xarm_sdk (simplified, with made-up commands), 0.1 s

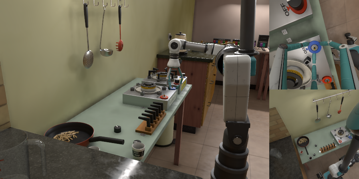R 375 -545 861, 0 1 -100, -59 81 1, 43, tips 0 -26 198, 25 15 199, -25 15 199. Camera 142 1017 1357, 29 -90 -31, -95 -31 1
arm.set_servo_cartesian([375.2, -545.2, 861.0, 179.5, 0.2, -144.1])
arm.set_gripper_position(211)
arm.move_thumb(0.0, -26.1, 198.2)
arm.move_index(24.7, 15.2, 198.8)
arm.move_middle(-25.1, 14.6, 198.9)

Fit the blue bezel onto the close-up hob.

arm.set_servo_cartesian([375.4, -545.1, 860.0, 179.5, 0.2, -144.1])
arm.set_gripper_position(139)
arm.move_thumb(0.0, -14.6, 195.7)
arm.move_index(5.4, 5.0, 192.9)
arm.move_middle(-6.1, 5.0, 193.4)
